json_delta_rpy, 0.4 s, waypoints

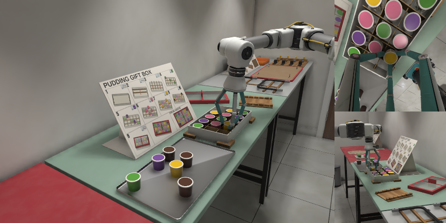R 482 -200 57, 9 -1 -100, -99 6 -9, 39, tips 0 -25 199, 23 13 199, -23 13 199. Base. Camera 204 710 482, 50 -79 -37, -85 -52 -4

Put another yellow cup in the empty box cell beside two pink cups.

{"arm": {"position": {"x": 0.2, "y": -0.6, "z": -4.7}, "rotation": {"roll": 0.0, "pitch": -0.1, "yaw": 0.0}, "grip": 0.14, "thumb": {"thumb_x": 0.0, "thumb_y": 5.6, "thumb_z": -1.1}, "index": {"index_x": -9.0, "index_y": -4.0, "index_z": -2.5}, "middle": {"middle_x": 9.4, "middle_y": -4.6, "middle_z": -2.5}}, "base": {"forward": 0.1, "left": -0.2, "turn_left": 0.0}}
